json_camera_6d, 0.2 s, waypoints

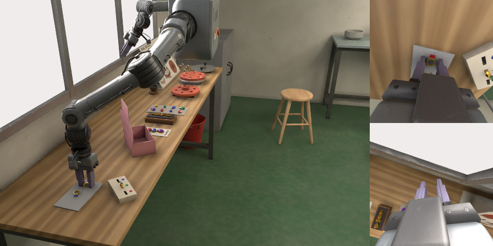R -349 -401 2004, -55 76 35, -21 -54 82, 28. L -366 225 1309, 1 91 42, 97 10 -23, 31. Base. Camera 767, -1 -91 -42
{"right": {"position": [-0.349, -0.401, 2.004], "rotation": [-0.806, -0.376, -0.457, -0.214, -0.536, 0.817], "gripper": 0.028}, "left": {"position": [-0.366, 0.225, 1.309], "rotation": [0.253, -0.410, 0.876, 0.967, 0.097, -0.234], "gripper": 0.031}, "base": [0.000, 0.000, 0.000]}

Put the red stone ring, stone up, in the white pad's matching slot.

{"right": {"position": [-0.349, -0.401, 2.004], "rotation": [-0.806, -0.375, -0.457, -0.214, -0.536, 0.817], "gripper": 0.028}, "left": {"position": [-0.365, 0.218, 1.308], "rotation": [0.253, -0.328, 0.910, 0.967, 0.095, -0.235], "gripper": 0.025}, "base": [0.000, 0.000, 0.000]}
